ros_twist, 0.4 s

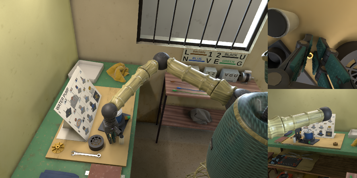R 738 -16 36, -4 4 -100, 79 62 -1, 12. Base. Camera 474 679 1065, 16 -75 -65, -97 -24 5

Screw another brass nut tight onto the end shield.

twist: {linear: {x: 0.004, y: -0.002, z: 0.031}, angular: {x: 0.00, y: 0.00, z: -0.01}}
gripper: {position: 0.006}
cmd_vel: {linear: {x: 0.000, y: 0.000}, angular: {z: 0.000}}
